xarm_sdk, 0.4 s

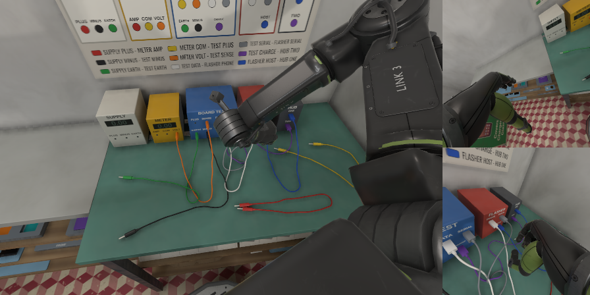R 422 -339 107, 30 -14 -95, 1 -99 15, 9, tips 18 30 106, 18 65 108, 6 43 74, -10 40 66, -22 40 60. L 332 327 258, 0 -1 -100, -100 0 0, 96, tips 15 12 123, 21 -106 124, 4 -106 125, -13 -107 122, -28 -104 102. Base. Head -29 49. Camera 90 -37 575, 57 -32 -76, -49 -87 0
right.set_servo_cartesian([421.6, -339.2, 107.5, 171.2, -17.0, 2.9])
right.set_gripper_position(81)
right.move_thumb(17.6, 29.7, 106.2)
right.move_index(17.8, 64.6, 108.1)
right.move_middle(6.5, 43.1, 74.3)
right.move_ring(-9.6, 40.3, 66.1)
right.move_little(-21.7, 39.6, 59.5)
left.set_servo_cartesian([332.2, 327.1, 258.2, 179.8, -0.3, -90.1])
left.set_gripper_position(850)
left.move_thumb(15.0, 12.0, 123.1)
left.move_index(21.1, -105.7, 124.2)
left.move_middle(4.0, -106.2, 125.3)
left.move_ring(-12.5, -106.9, 121.5)
left.move_little(-28.1, -104.4, 102.2)
base.move(0.0, 0.0, 0.0)
head.move(-29.2, 49.5)

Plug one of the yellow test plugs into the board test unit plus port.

right.set_servo_cartesian([378.3, -410.8, 89.0, 177.3, -14.6, 17.2])
right.set_gripper_position(84)
right.move_thumb(17.3, 28.9, 107.0)
right.move_index(17.5, 65.1, 108.0)
right.move_middle(6.5, 43.2, 73.6)
right.move_ring(-9.7, 40.3, 65.6)
right.move_little(-21.6, 39.6, 59.6)
left.set_servo_cartesian([332.0, 326.3, 258.5, 179.8, -0.2, -90.0])
base.move(0.1, 0.0, 0.0)
